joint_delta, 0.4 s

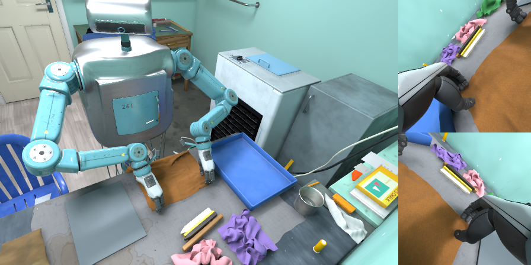R joints 74 28 -101 112 22 -78 94, 460 -65 20, 3 1 -100, 100 7 3, 32, tips 15 24 124, 21 71 125, 4 72 125. L joints 41 47 -64 122 16 -75 62, 447 175 19, 2 2 -100, -99 11 -2, 32, tips 15 -24 124, 21 -71 126, 4 -71 125. Torso joints 299. Base. Camera 945 -253 814, -62 46 -64, 53 84 9

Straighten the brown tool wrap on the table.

R494498498493494506500501t500498500i500500500m500499500 L495497498491493508501499t500500501i500502500m500501500 B500500500
